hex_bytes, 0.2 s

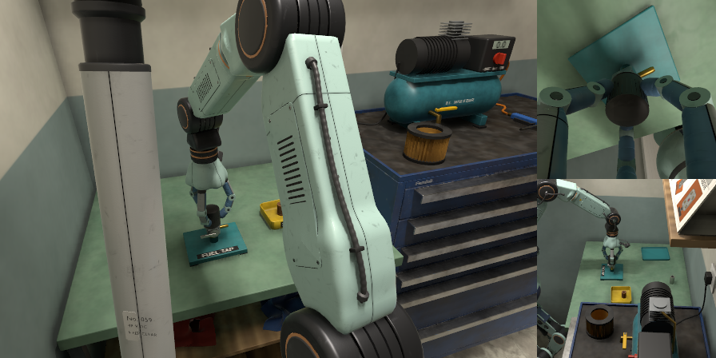R -144 466 681, 0 100 -1, 77 0 -64, 33, tips 0 -23 146, 21 12 146, -22 12 146. Base. Camera 557, -1 48 88, 100 1 0

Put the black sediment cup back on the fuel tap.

8008008008047FE852DFD800800800800800800800800800800800800
